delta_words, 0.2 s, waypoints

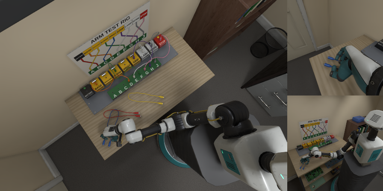R -203 1042 -81, -12 85 -51, -97 1 23, 11, tips 18 29 106, 18 65 108, 6 43 74, -10 40 66, -22 39 59. Base. Camera 1096, 1 98 19, 100 -1 0

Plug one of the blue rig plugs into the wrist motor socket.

R left 1 down 6 near 4 tipaway 0 open 1t500500500i500500500m500500500r500500500l500500500 B500500500
